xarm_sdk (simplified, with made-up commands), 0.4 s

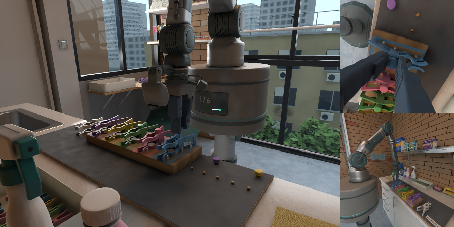R 453 45 111, 4 0 -100, 100 -3 4, 18. Base. Camera 967 414 347, -76 -58 -28, -60 80 -3
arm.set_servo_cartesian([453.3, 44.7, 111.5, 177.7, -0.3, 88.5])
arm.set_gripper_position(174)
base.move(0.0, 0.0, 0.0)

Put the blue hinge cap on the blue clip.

arm.set_servo_cartesian([454.8, 37.5, 104.9, 177.6, 0.0, 88.7])
arm.set_gripper_position(0)
base.move(0.0, -0.1, 0.0)
